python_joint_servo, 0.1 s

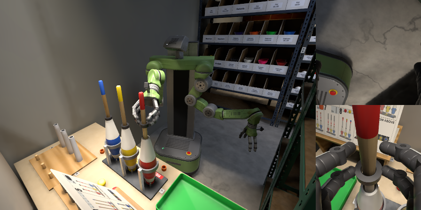R joints -22 51 47 45 13 -96 130, 775 10 993, 90 7 -43, 8 -100 0, 28, tips 18 -23 147, 18 22 146, -18 24 147, -18 -25 147. L joints 74 -28 82 54 128 137 -107, 187 561 513, 0 0 -100, 94 33 0, 126, tips 18 74 147, 18 -74 147, -18 -74 147, -18 74 147. Torso joints 341. Base. Camera 1274 258 1341, -84 -31 -45, -32 95 -5
right.servo_j([-0.383, 0.892, 0.824, 0.783, 0.233, -1.678, 2.262])
right.gripper.move(0.028)
right.move_thumb(0.018, -0.023, 0.147)
right.move_index(0.018, 0.022, 0.146)
right.move_middle(-0.018, 0.024, 0.147)
right.move_ring(-0.018, -0.025, 0.147)
left.servo_j([1.290, -0.495, 1.428, 0.943, 2.238, 2.399, -1.865])
left.gripper.move(0.126)
left.move_thumb(0.018, 0.074, 0.147)
left.move_index(0.018, -0.074, 0.147)
left.move_middle(-0.018, -0.074, 0.147)
left.move_ring(-0.018, 0.074, 0.147)
torso.move(0.341)
base.move(0.000, 0.000, 0.000)

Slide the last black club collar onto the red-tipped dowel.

right.servo_j([-0.384, 0.792, 0.837, 0.836, 0.213, -1.640, 2.256])
right.move_middle(-0.018, 0.001, 0.138)
right.move_ring(-0.018, -0.001, 0.138)
left.servo_j([1.290, -0.494, 1.427, 0.943, 2.238, 2.398, -1.864])
